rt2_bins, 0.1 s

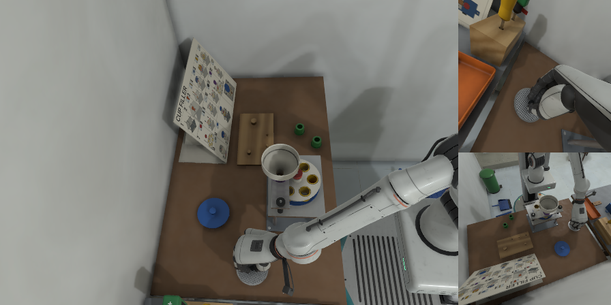R 658 147 25, 0 1 -100, 99 -17 0, 7, tips 21 53 177, 34 83 178, 9 79 178, -14 57 94, -30 56 85. Base. Camera 596 445 1173, 13 -53 -84, -99 -8 -10

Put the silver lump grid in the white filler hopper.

0 128 128 128 128 128 128 251 128 128 128 128 127 128 128 126 127 128 128 128 128 128 127 128 128 128
